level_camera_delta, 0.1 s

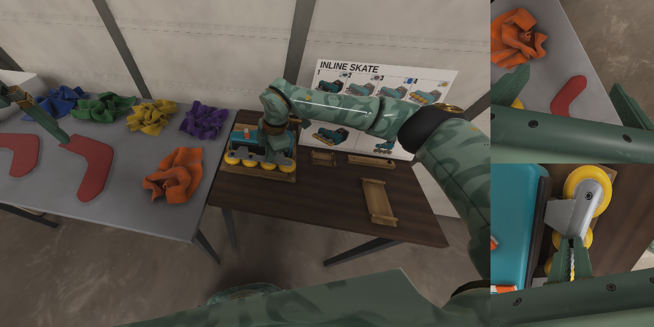R 80 437 362, 1 100 1, 33 0 -94, 6. L -366 209 183, 0 100 0, -81 0 -59, 110. Base. Camera 1317, 0 80 61, 100 0 0

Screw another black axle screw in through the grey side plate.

R500501500500560500494 L500500500 B500500500
